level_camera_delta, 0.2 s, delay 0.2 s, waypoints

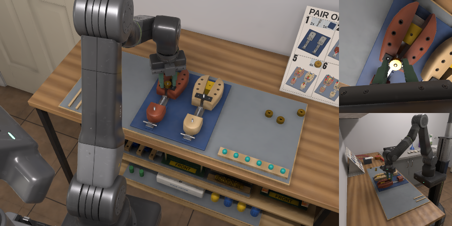R -6 914 866, 0 100 0, 98 0 20, 31. Base. Camera 993, 0 78 63, 100 0 0

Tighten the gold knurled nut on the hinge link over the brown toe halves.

R499500500500514500469 B500500500
